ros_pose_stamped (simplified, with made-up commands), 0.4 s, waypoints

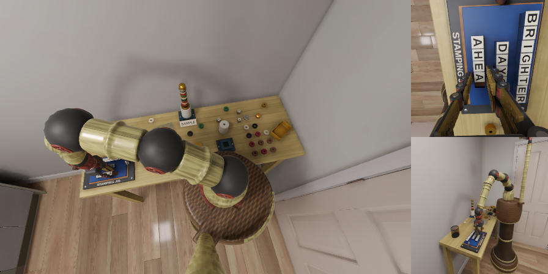R 612 291 59, 0 -1 -100, 76 -65 0, 29. Camera 20 149 1070, 26 -35 -90, -79 -62 1
pose: {position: {x: 0.6118, y: 0.2911, z: 0.0592}, orientation: {x: 0.909, y: 0.417, z: -0.005, w: 0.004}}
gripper: {position: 0.0285}

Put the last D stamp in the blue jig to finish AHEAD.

pose: {position: {x: 0.6087, y: 0.2871, z: 0.0916}, orientation: {x: 0.909, y: 0.418, z: -0.004, w: 0.004}}
